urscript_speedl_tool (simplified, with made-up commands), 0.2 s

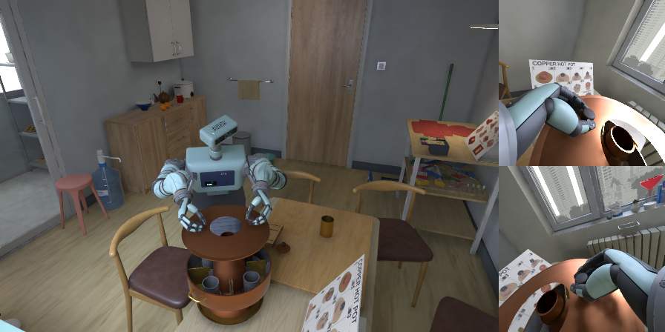R -164 591 831, 81 46 -38, -47 12 -87, 8, tips 13 29 103, 18 48 104, 3 50 104. L 1 592 860, -60 49 -64, -76 -10 64, 16, tips 13 -23 104, 17 -53 105, 4 -50 106. Base. Camera 1658, -1 42 91, 100 1 0

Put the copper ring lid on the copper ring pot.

right: speedl(in_tool([-0.051, 0.060, 0.073, 0.00, 0.00, 0.00]), a=5)
right: rq_move(255)
right: set_thumb([0.002, 0.010, 0.001])
right: set_index([0.003, -0.008, -0.001])
right: set_middle([0.000, 0.000, 0.000])
left: speedl(in_tool([-0.044, -0.059, 0.080, 0.00, 0.00, 0.00]), a=5)
left: rq_move(253)
left: set_thumb([0.000, 0.000, 0.000])
left: set_index([0.000, 0.000, 0.000])
left: set_middle([0.000, 0.000, 0.000])
set_base([0.000, 0.000, 0.00])
